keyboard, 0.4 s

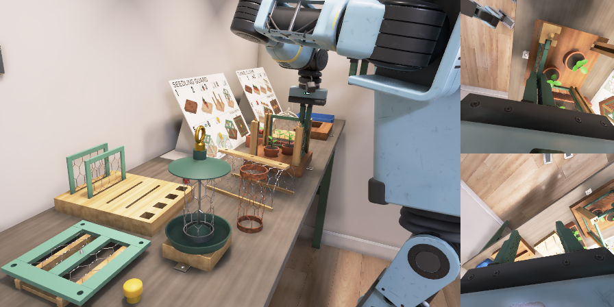R 449 103 1168, 0 100 1, -71 1 -70, 66. L 250 240 1031, -1 100 0, -92 -1 39, 5. Base. Camera 1225, 1 32 95, 100 -4 0

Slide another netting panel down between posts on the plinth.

L> s1 z17
